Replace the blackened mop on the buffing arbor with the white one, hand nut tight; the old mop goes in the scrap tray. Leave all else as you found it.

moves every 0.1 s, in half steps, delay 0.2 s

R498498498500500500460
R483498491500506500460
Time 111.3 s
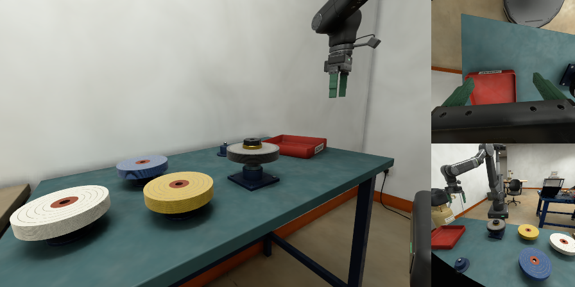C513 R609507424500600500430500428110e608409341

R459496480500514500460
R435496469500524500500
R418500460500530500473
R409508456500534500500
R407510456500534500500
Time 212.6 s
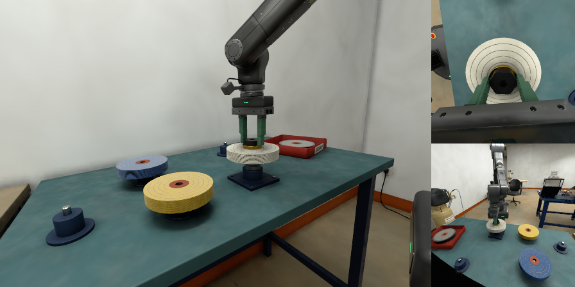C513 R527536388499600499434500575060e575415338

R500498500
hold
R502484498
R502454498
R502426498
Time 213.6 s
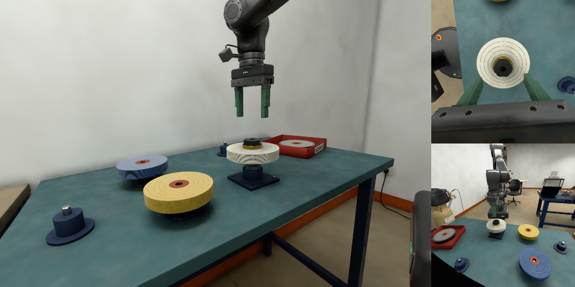C513 R527512388499600499435500576076e586410330

hold
hold
hold
hold
hold
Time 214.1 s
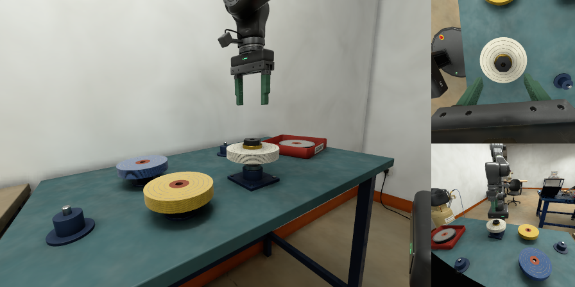C513 R527508388499600499435500576076e587409329

hold
hold
hold
hold
hold
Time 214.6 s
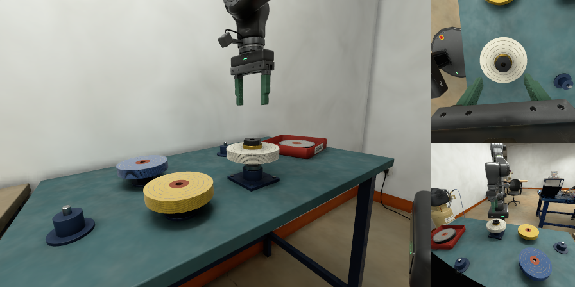C513 R527508388499600499435500576076e587409329

hold
hold
hold
hold
hold
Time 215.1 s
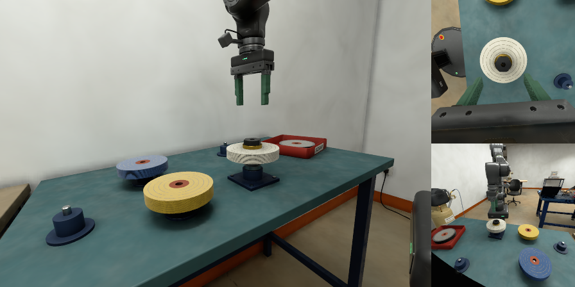C513 R527508388499600499435500576076e587409329

done
